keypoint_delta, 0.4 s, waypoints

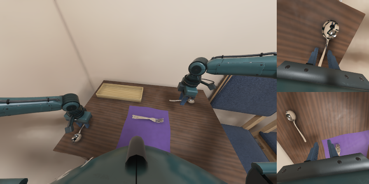R 244 391 343, 0 100 0, -19 0 -98, 30. L -316 509 256, -13 99 1, -99 -13 11, 31. Base. Camera 1329, 0 69 73, 100 0 0

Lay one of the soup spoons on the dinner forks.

R500500500 L500500500530504496469495503 B499500500
